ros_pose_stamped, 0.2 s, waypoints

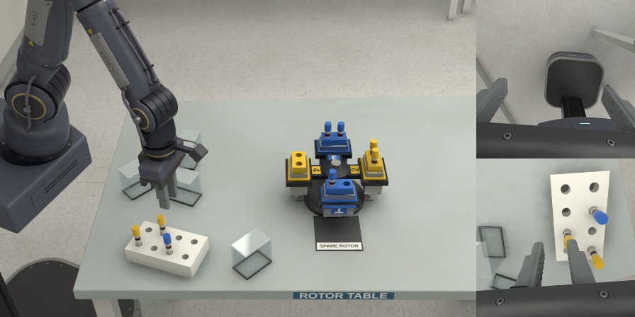R 46 -503 130, 0 0 -100, -99 -12 0, 26. L 434 186 362, 0 0 -100, 0 -100 0, 110. Base. Camera -719 -1106 1015, 67 38 -64, 45 -89 -5
right_pose: {position: {x: 0.0455, y: -0.5028, z: 0.1301}, orientation: {x: 0.749, y: -0.663, z: -0.001, w: 0.000}}
right_gripper: {position: 0.0263}
left_pose: {position: {x: 0.4338, y: 0.1860, z: 0.3622}, orientation: {x: -1.000, y: 0.000, z: 0.001, w: 0.000}}
left_gripper: {position: 0.1100}
base: {forward: 0.0000, left: 0.0000, turn_left: 0.000}

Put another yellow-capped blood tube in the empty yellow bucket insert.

right_pose: {position: {x: 0.0238, y: -0.4885, z: 0.1223}, orientation: {x: 0.747, y: -0.665, z: -0.005, w: 0.000}}
left_pose: {position: {x: 0.4343, y: 0.1857, z: 0.3621}, orientation: {x: -1.000, y: 0.000, z: 0.001, w: 0.000}}
base: {forward: 0.0001, left: 0.0000, turn_left: -0.001}
